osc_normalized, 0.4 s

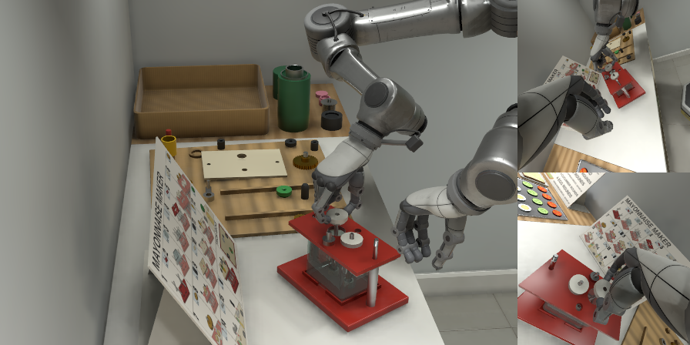R 608 -158 152, 3 -2 -100, 100 1 3, 21, tips 15 24 122, 17 74 123, 7 49 68, -11 46 60. L 653 116 248, 0 0 -100, -6 100 0, 14, tips 16 -35 134, 25 -66 135, 6 -66 135, -11 -66 131. Base. Camera 1401 765 925, -49 -72 -49, -83 56 0

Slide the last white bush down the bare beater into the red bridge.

[-0.002, -0.009, -0.053, 0.012, -0.030, -0.001, 0.88, 0.000, 0.000, 0.000, 0.000, 0.000, 0.000, 0.000, 0.000, 0.000, 0.000, 0.000, 0.000, 0.000, 0.000, 0.000, 0.000, 0.000, 0.000, 0.73, 0.000, 0.000, 0.000, 0.000, 0.000, 0.000, 0.000, 0.000, 0.000, 0.000, 0.000, 0.000, 0.000, 0.000, 0.000]
